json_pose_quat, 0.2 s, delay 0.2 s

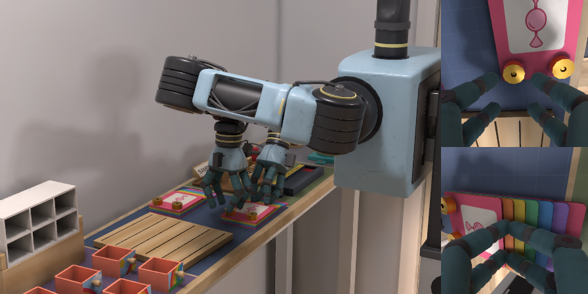R 379 -130 842, 0 54 -84, 1 -84 -54, 0, tips 19 -10 131, 19 1 126, -19 -2 126, -19 -15 130. L 409 -3 872, 0 8 -100, -99 10 0, 32, tips 19 24 131, 19 -24 131, -19 -23 131, -19 23 131. Base. Camera -336 1298 1455, 48 -83 -29, -87 -50 -1
{"right": {"position": [0.379, -0.130, 0.842], "rotation": [0.281, -0.960, -0.003, -0.003], "gripper": 0.000, "thumb": [0.019, -0.010, 0.131], "index": [0.019, 0.001, 0.126], "middle": [-0.019, -0.002, 0.126], "ring": [-0.019, -0.015, 0.130]}, "left": {"position": [0.409, -0.003, 0.872], "rotation": [0.030, -0.670, 0.741, 0.030], "gripper": 0.032, "thumb": [0.019, 0.024, 0.131], "index": [0.019, -0.024, 0.131], "middle": [-0.019, -0.023, 0.131], "ring": [-0.019, 0.023, 0.131]}, "base": [0.000, 0.000, 0.000]}

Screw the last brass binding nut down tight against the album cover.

{"right": {"position": [0.378, -0.130, 0.834], "rotation": [0.277, -0.961, -0.003, -0.001], "thumb": [0.019, -0.005, 0.129], "index": [0.019, 0.003, 0.128], "middle": [-0.019, 0.001, 0.127], "ring": [-0.019, -0.007, 0.128]}, "left": {"position": [0.394, -0.011, 0.871], "rotation": [0.011, -0.954, 0.298, 0.042], "thumb": [0.019, 0.025, 0.131], "middle": [-0.019, -0.024, 0.131], "ring": [-0.019, 0.024, 0.131]}}
